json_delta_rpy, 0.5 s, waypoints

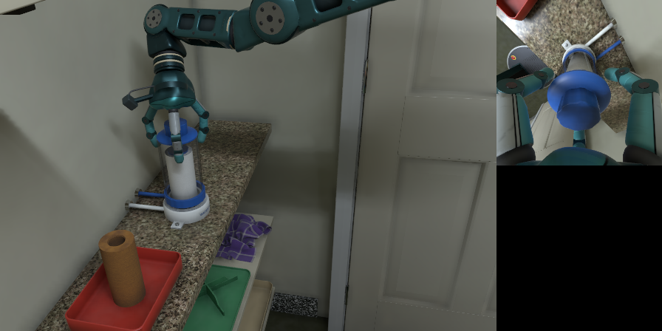R 614 40 170, 0 1 -100, 59 -81 0, 90, tips 0 -53 152, 46 27 152, -46 26 153. Base. Camera 60 717 608, 43 -75 -50, -88 -47 -5

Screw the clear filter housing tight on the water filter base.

{"arm": {"position": {"x": 0.2, "y": 0.2, "z": -0.5}, "rotation": {"roll": 0.0, "pitch": 0.0, "yaw": -13.7}, "grip": 0.54, "thumb": {"thumb_x": 0.0, "thumb_y": 5.2, "thumb_z": 0.0}, "index": {"index_x": -3.5, "index_y": -2.5, "index_z": 0.0}, "middle": {"middle_x": 3.5, "middle_y": -2.0, "middle_z": 0.0}}, "base": {"forward": 0.2, "left": 0.0, "turn_left": 0.0}}
